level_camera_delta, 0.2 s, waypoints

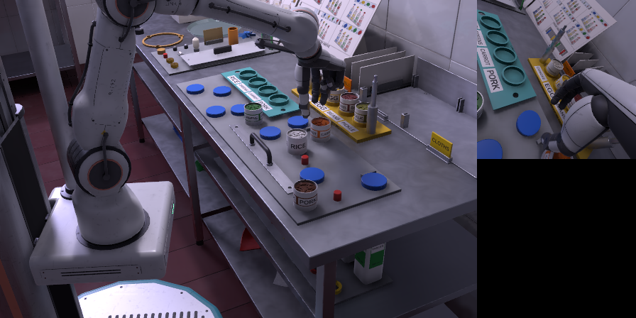R 170 651 1318, 1 100 1, 51 -1 86, 66, tips 21 23 176, 34 110 178, 9 110 178, -14 57 94, -31 55 84. Camera 722, -3 53 85, 100 5 0

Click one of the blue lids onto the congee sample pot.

R469516502500500501499r500500500l501500499
